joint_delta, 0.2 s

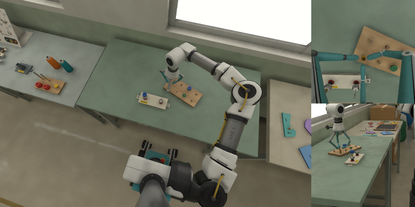R joints 111 13 -112 76 -70 77 -4, 572 50 929, 0 0 -100, -48 -88 0, 27, tips 0 -20 167, 17 9 167, -17 9 167. Torso joints 305. Camera 95 11 1804, 34 10 -93, 28 -96 0

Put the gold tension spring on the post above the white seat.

R493500496503494492503501i500500500m500500500
